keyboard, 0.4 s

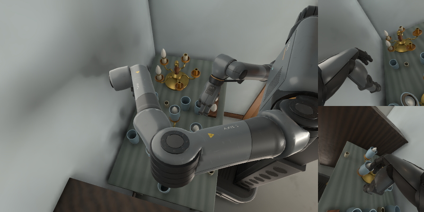R 170 762 435, 0 100 1, -60 1 -80, 47, tips 17 15 123, 26 79 124, 6 79 125, -13 41 67. L -169 654 496, 0 100 0, 19 0 -98, 76, tips 16 0 124, 28 -93 125, 6 -93 125, -13 -40 67. Base. Camera 1018, -7 86 51, 100 8 0

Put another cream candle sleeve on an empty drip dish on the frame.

R> d6 f46 s98 q18 L> x1
